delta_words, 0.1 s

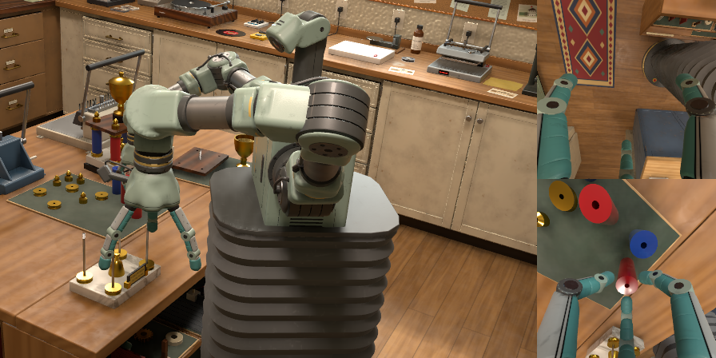R -306 920 1874, 0 100 0, 94 0 -35, 41, tips 0 -28 147, 24 14 147, -24 14 147. L -139 603 1010, 0 100 0, -12 0 99, 142, tips 0 82 147, 71 -41 147, -71 -41 147. Base. Camera 1019, 4 41 91, 100 -9 0

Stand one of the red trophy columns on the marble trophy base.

R down 20 tipaway 0 close 9t500503500i495498499m504498499 L right 0 tipaway 0 B500500500
